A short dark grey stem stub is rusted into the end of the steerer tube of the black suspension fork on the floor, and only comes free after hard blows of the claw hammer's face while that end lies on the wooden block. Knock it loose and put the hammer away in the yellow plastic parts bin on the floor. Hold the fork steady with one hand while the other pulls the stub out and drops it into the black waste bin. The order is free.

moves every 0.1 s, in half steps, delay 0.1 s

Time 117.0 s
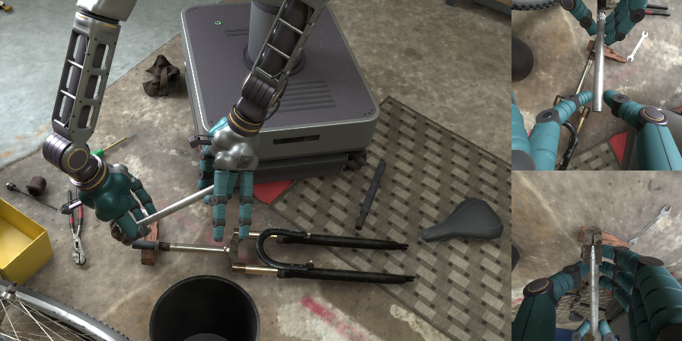C550 R445812465535593514466499594017t500471731i537516735m500516734r463515734e450649519 L490794480466593486463500593018t500527732i537336707m500481735r463337708e553608505

Lt500480492i500511509m500527487r500510508
Li500513510m500527487r500510508
Li500507505m500527488r500510507
Li500504503r500511507
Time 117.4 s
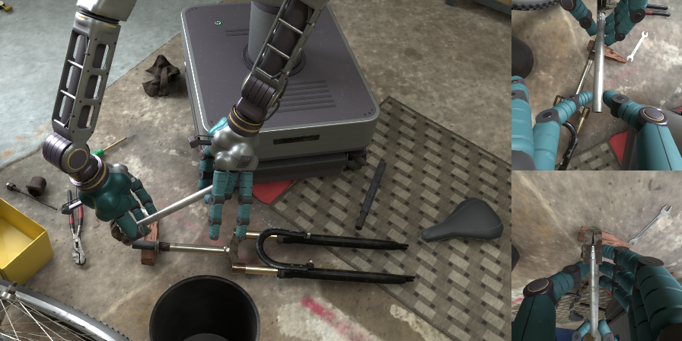C550 R445812465536592514466499594017t500471731i537516735m500516734r463515734e450649519 L490795480466593486463500593015t500525731i537355722m500482734r463349717e553608505

Li500501500r500511507
Li500499499r500511507
Rt500513496i500492497m500494498r500494498 Lr500511506
Rt500504499i500498499m500498499r500498499 Li500505503r500511506
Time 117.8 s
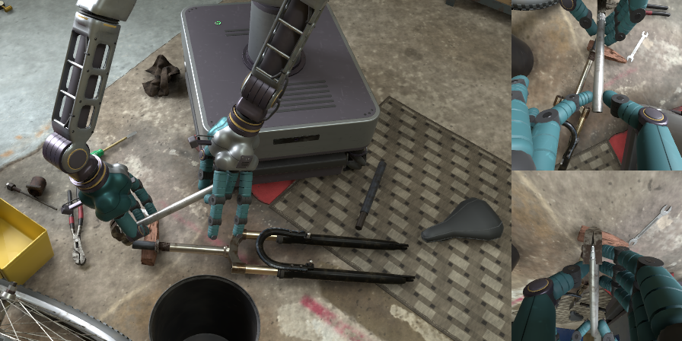C550 R445812465536592514466499594017t500471732i537516735m500516734r463515734e450649519 L490795480466593486463500593015t500525731i537358724m500482734r463362726e553608505

Rt500499500i500501500m500501500r500501500 Lr500510505
Rt500499500i500502500m500502500r500501500 Li500506503r500508504
Rt500499500i500502500m500502500r500502500
R501490503t500498500i500503500m500502500r500502500 Li500504502r500503501
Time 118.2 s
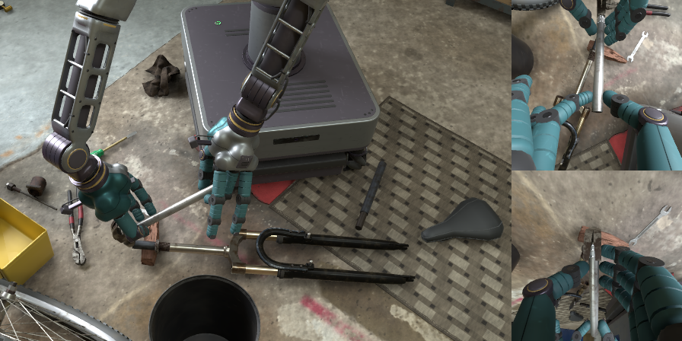C550 R445812464535593514466499594020t500469732i537518735m500517735r463517735e450649519 L490795480466593486463500593015t500525731i537364727m500482734r463374731e553608505

Rt500495500i500507500m500507500r500508500 Li500505503
Rt500496500i500510500m500510500r500511500
Rt500499500r500509500
Rt500502500
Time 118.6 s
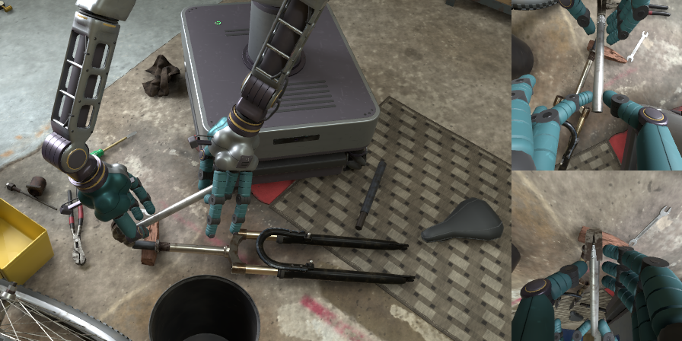C550 R445812464535593514466499594031t500465732i537525735m500525735r463525735e450649519 L490795480466593486463500593015t500525731i537369730m500482734r463376732e553608505

Rt500504500
hold
hold
hold
hold
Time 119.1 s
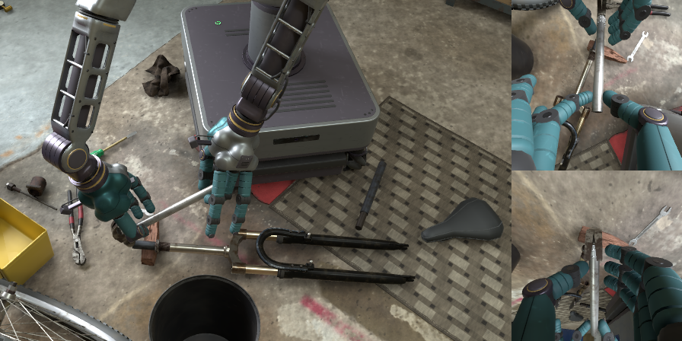C550 R445812464535593514466499594031t500469732i537529735m500528735r463528735e450649519 L490795480466593486463500593015t500525731i537369730m500482734r463376732e553608505

hold
hold
R504492506
R504492506500500500500
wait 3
R504492502t500497500i500502500m500503500r500503500e490492494
R504492500497500501500t500494500i500505500m500506500r500506500e475478483
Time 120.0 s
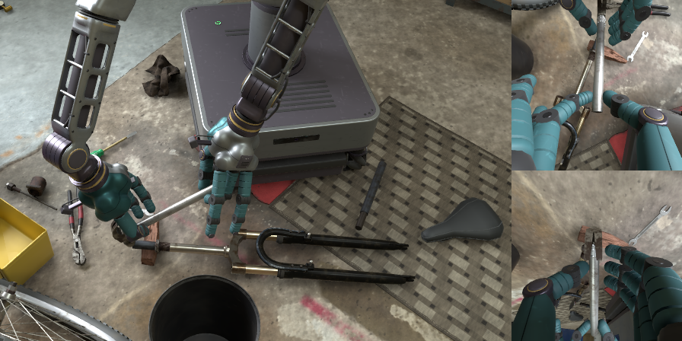C550 R445812464535592514466499594031t500469732i537529735m500528735r463528735e450649519 L490795480466593486463500593015t500525731i537369730m500482734r463376732e553608505

R493498495494500508500e458452465
R479504494493500517500e459444462
R469510492491498522500e474452463
R468514489489498526500e491466470
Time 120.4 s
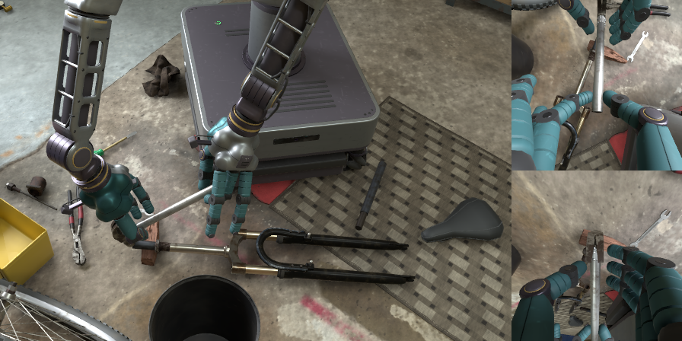C550 R443813463530595511466500594042t500464732i537533735m500534735r463534735e443640513 L490795480466593486463500593015t500525731i537370730m500482734r463376732e553608505

R466514488489498526500e506476474
R469512487490500524500e517488479
R473510491492500520500e522498483
R480506492493498517500e523502490
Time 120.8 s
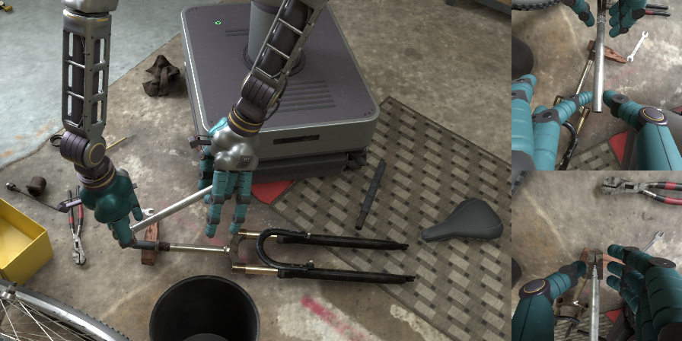C550 R436818461515599505465501594042t500463732i537534735m500534735r463534735e442634508 L490795480466593486463500593015t500525731i537370730m500482734r463376732e553608505

R489502495497498512500e519506495
Re513508499
hold
hold
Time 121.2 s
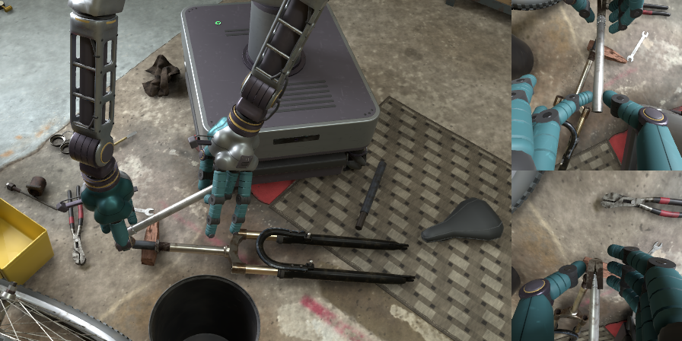C550 R433819460507600502464500593043t500463732i537534735m500534735r463534735e444633506 L490795480466593486463500593015t500525731i537370730m500482734r463376732e553608505

hold
hold
hold
R501498498
R499498497
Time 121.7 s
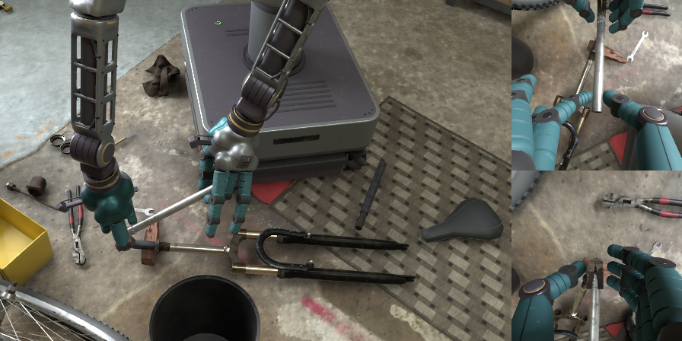C550 R433819460506600502464500593043t500463732i537534735m500534735r463534735e444633506 L490795480466593486463500593015t500525731i537370730m500482734r463376732e553608505

hold
hold
hold
R502496501t500506500i500493500m500494500r500494500
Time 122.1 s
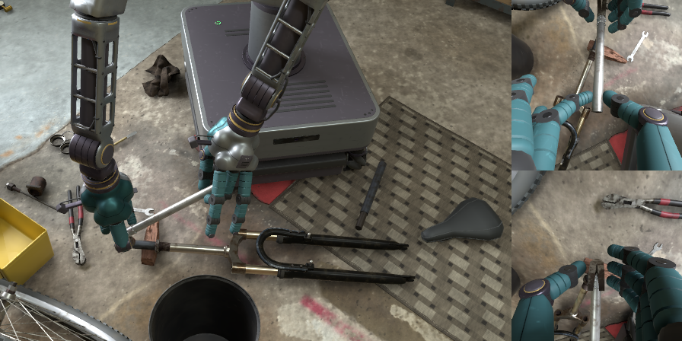C550 R433820459506600503464500593043t500463732i537534735m500534735r463534735e445634506 L490795480466593486463500593015t500525731i537370730m500482734r463376732e553608505

Rt500512500i500487500m500488500r500488500
Rt500513500m500488500r500488500
Rt500506498i500496498m500497499r500497499
Rt500511496i500494498m500494498r500495498
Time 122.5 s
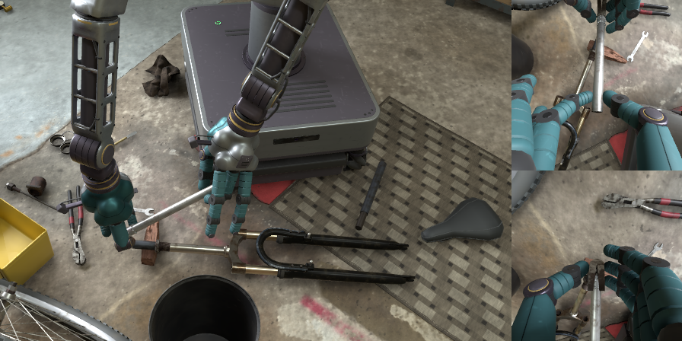C550 R433820459506600503464500593025t500472732i537523735m500525735r463525735e445634507 L490795480466593486463500593015t500525731i537370730m500482734r463376732e553608505

Rt500507497i500497499m500495498
Rt500508497i500496499m500493498
Rt500510497i500497499m500491497r500496499
Rt500509497
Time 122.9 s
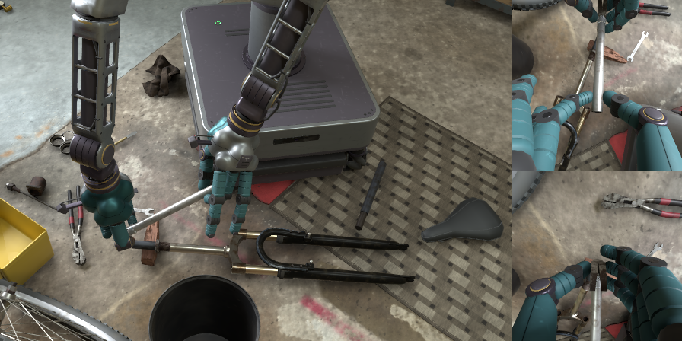C550 R433820459506600503464500593022t500476731i537518733m500526735r463520733e445634507 L490795480466593486463500593015t500525731i537370730m500482734r463376732e553608505

Rt500509497i500497499m500490497r500497499
hold
Ri500499500
Rt500508498
Rt500507498r500499500
Ri500501500
Rt500511496i500499499m500488496r500497499
R501494498r500496499
R502494496t500512496i500498500
Ri500498500m500487496
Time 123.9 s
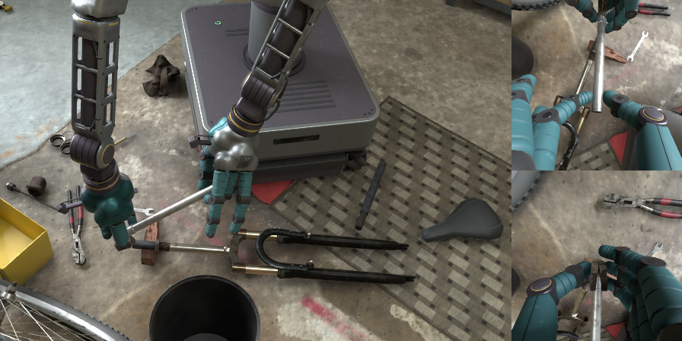C550 R433820459506600502464500593021t500477731i537516732m500526735r463519733e445634507 L490795480466593486463500593015t500525731i537370730m500482734r463376732e553608505

R501492498r500496499
R498488499497500501500t500510496
R496480498497500503500
R494472498
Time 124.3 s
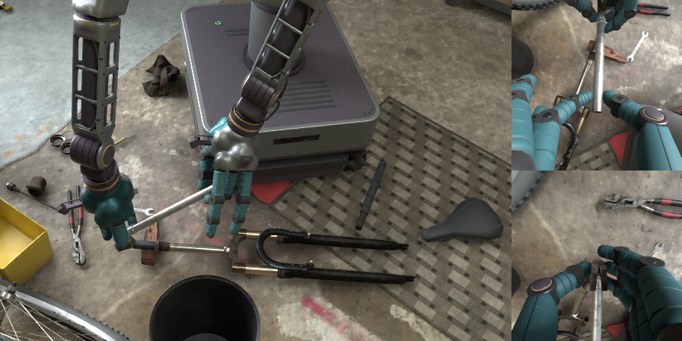C550 R433820458506600502464500593021t500477731i537514732m500526735r463519733e445634506 L490795480466593486463500593015t500525731i537370730m500482734r463376732e553608505

R493464495498500506500t500509497i500501501m500488497r500497499
R492462499500500506500t500508497
R494462500500502506500i500501500
R496468500t500508497
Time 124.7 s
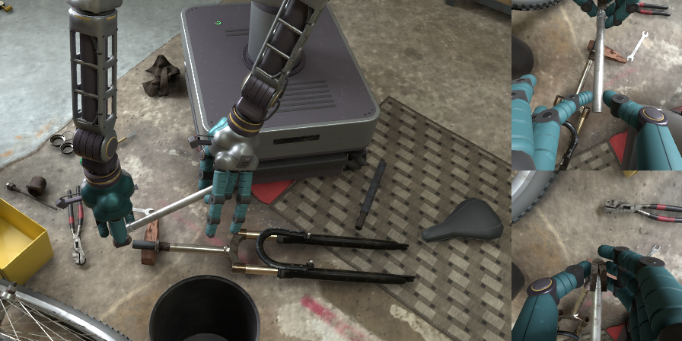C550 R432815458502600500464501593021t500477732i537515733m500526735r463519734e444625500 L490795480466593486463500593015t500525731i537370730m500482734r463376732e553608505

R498476499502500501500t500507497i500501500m500489496
hold
hold
Rm500490497
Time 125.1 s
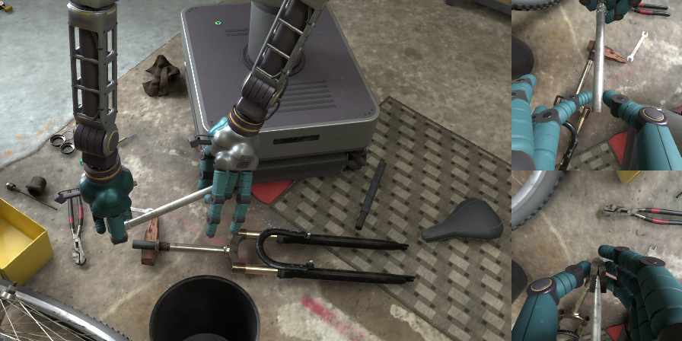C550 R431811457500600499464501593021t500476732i537515733m500525735r463519734e444620496 L490794480465593486463500593015t500525731i537370730m500482734r463376732e553608505

hold
R502494501t500506498m500492498r500497499
Rt500502499m500497499r500499499
Rt500499500m500501500r500501500
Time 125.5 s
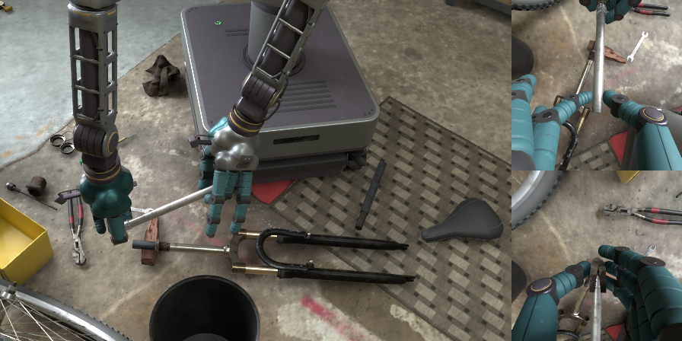C550 R431812457500600500464500593022t500476732i537515733m500526735r463520734e444620496 L490794480465593486463500593015t500525731i537370730m500482734r463376732e553608505

Rt500499500i500502500r500501500
Rt500498500i500503500m500502500r500501500
Rt500498500i500504500m500503500r500502500
Rt500494500i500508501m500505500r500507500
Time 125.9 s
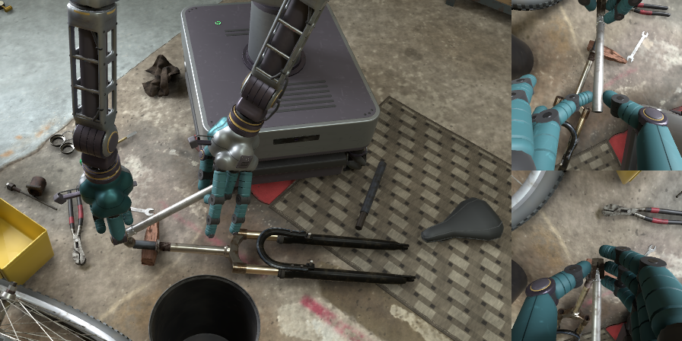C550 R431811457500600500464500593025t500474732i537517733m500527736r463521734e444620496 L490795480466593486463500593015t500525731i537370730m500482734r463376732e553608505

Rt500494500i500510501m500504499r500508500
Ri500509501m500502499
Ri500506501m500500499
hold
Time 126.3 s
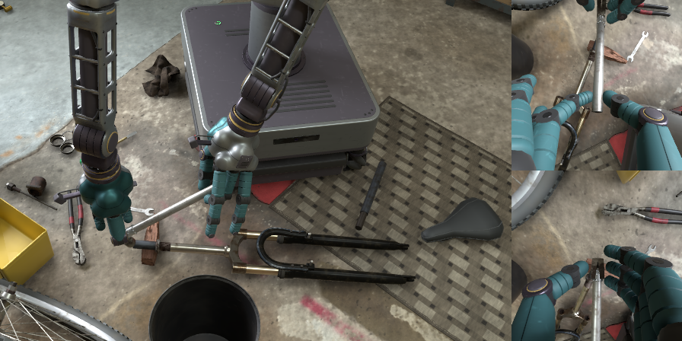C550 R431811457501600500464500593035t500468732i537527734m500531735r463529734e444620496 L490795480466593486463500593015t500525731i537370730m500482734r463376732e553608505

Ri500502501r500501500
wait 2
R506516502500500496500
R509536504501500492500
R511542509503500493500
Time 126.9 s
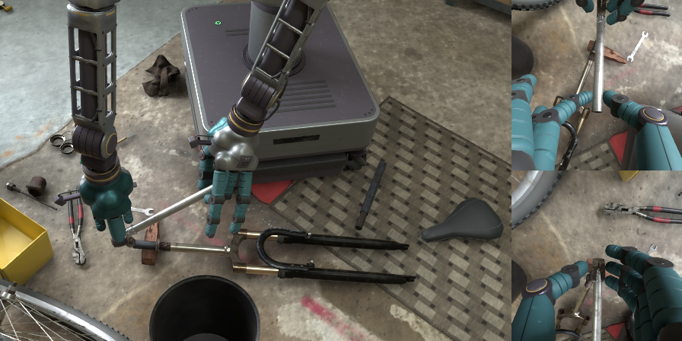C550 R431814458502600501464500593035t500468732i537530735m500531734r463530735e444622498 L490795480466593486463500593015t500525731i537370730m500482734r463376732e553608505

R509530504500500494500
R506514500
hold
hold
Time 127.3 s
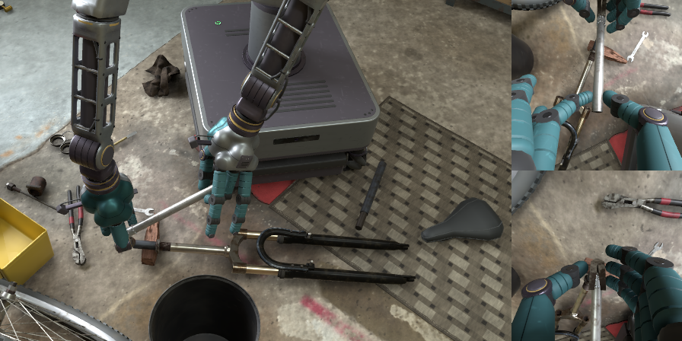C550 R433820458507600503464500593035t500468732i537530735m500531734r463530735e446635506 L490795480466593486463500593015t500525731i537370730m500482734r463376732e553608505

Rt500503500i500497500m500497500r500497500
Rt500509500i500491500m500492500r500492500
R502496501500500500500t500501500i500499500m500499500r500499500
Rt500506498i500497499m500497499r500497499
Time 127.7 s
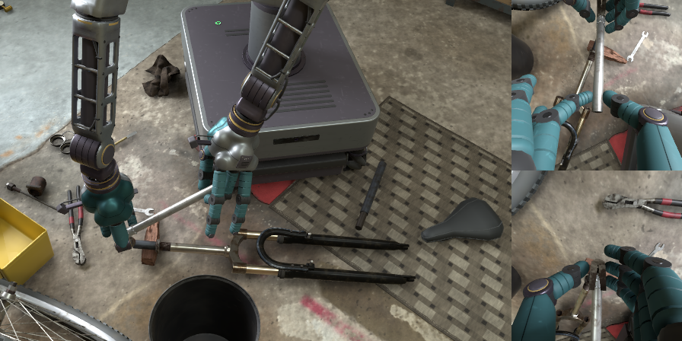C550 R433820458506600502464501593027t500472732i537525735m500527735r463526735e445634506 L490795480466593486463500593015t500525731i537370730m500482734r463376732e553608505

Rt500510496i500496498m500496498r500496498
Rt500517493i500491497m500491497r500491497
Rt500516494i500492497m500491497
Ri500493498m500489497r500494498
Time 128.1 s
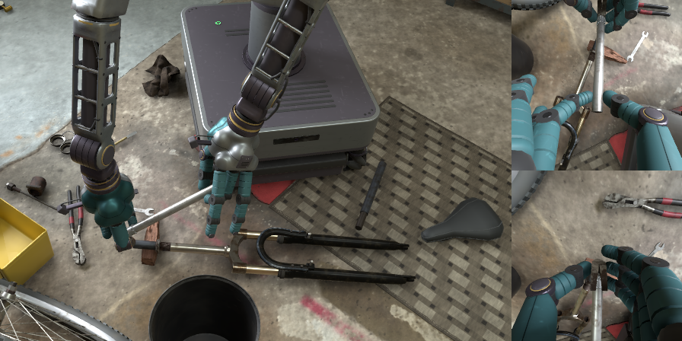C550 R433820458507600502464500593021t500478730i537520733m500527734r463521732e446635507 L490795480466593486463500593015t500525731i537370730m500482734r463376732e553608505

R499492502m500487496r500495499
R498488499
R496480498498500504500t500513495m500486496r500495499
R495468496498500506500 L502494501
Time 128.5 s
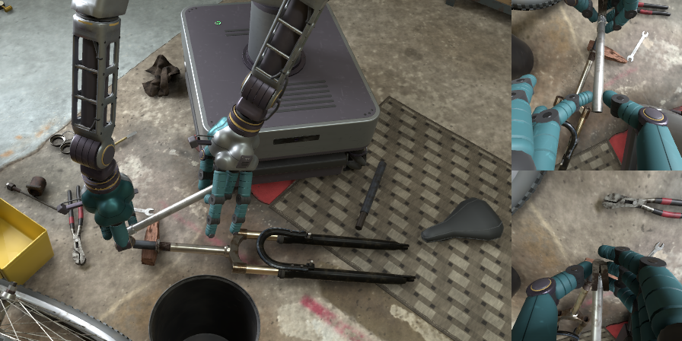C550 R433820458506600502464500593021t500478730i537515731m500527734r463520733e445634506 L490795480466593486463500593015t500525731i537370730m500482734r463376732e553608505

R493456497497500507500r500495498 L504494502
R493448497497500507500
R493444497496500509500
R494448498499500508500 L502496501
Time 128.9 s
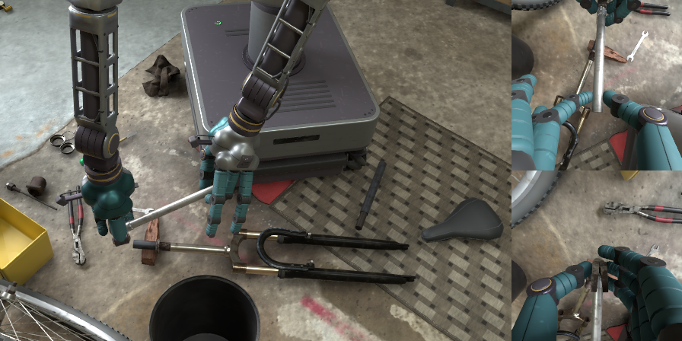C550 R431812457500600498464502593020t500478730i537515731m500527734r463521733e444623498 L490794480466593486464500593015t500525731i537370730m500482734r463376732e554608504

R496456500502500505500
R500470500t500513495i500499500r500493497
R500486500502500501500t500510497m500489497r500494498
Rt500503499i500499500m500496499r500498499
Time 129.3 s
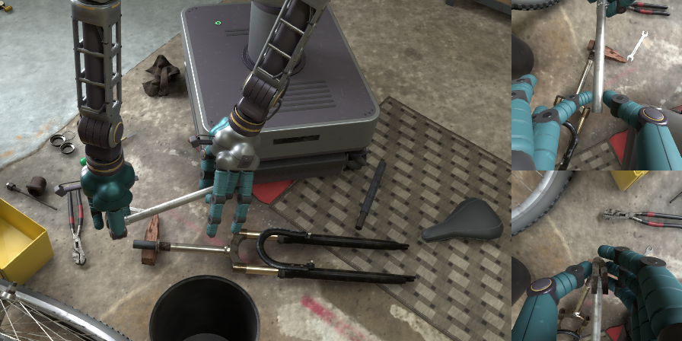C550 R430806457496600497464501593020t500479730i537514731m500527734r463522734e447613491 L490794480465593486464500593015t500525731i537370730m500482734r463376732e554608504

R501494503t500499500i500501500m500501500r500500499
Ri500502500m500501500r500501500
Rt500499499i500504500m500502499r500501499
Rt500498499i500504500m500503500r500502500
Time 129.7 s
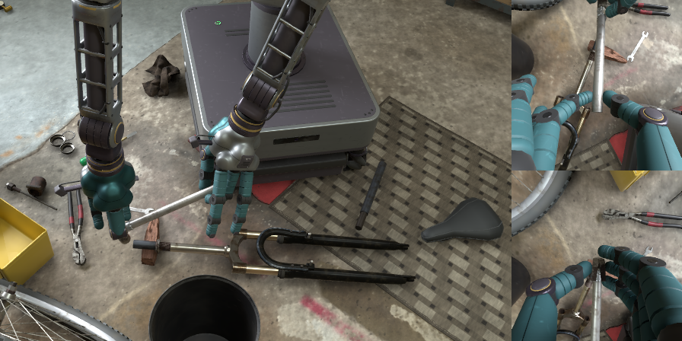C550 R430806457496600497464501593024t500477730i537515731m500529735r463523734e447612491 L490794480465593486463500593015t500525731i537370730m500482734r463376732e554608504

Rt500494500i500508501m500505500r500505500
Rt500493501i500510502m500504500r500506501
Rt500493502i500510503m500502500
Ri500507502m500499500r500503501
